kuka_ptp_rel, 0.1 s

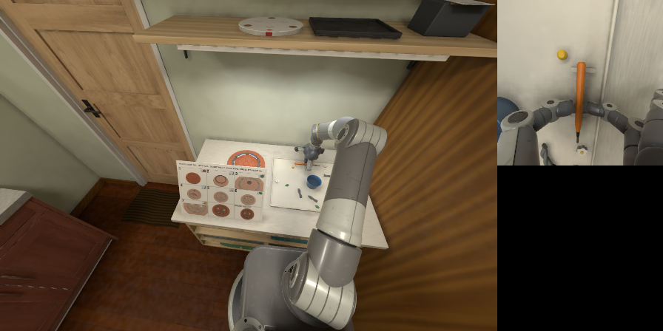R joints 20 60 14 72 -30 54 -15, 733 -136 878, 5 0 -100, 100 -3 5, 17, tips 0 -21 158, 30 125 157, 0 19 160, -30 122 159. Torso joints 839. Base. Camera 16 164 1703, 63 6 -77, 10 -100 0

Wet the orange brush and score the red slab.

GRIP(13.3)
SET_thumb({thumb_x 0.0, thumb_y 4.1, thumb_z -0.1})
SET_middle({middle_x 0.0, middle_y -4.1, middle_z 0.1})
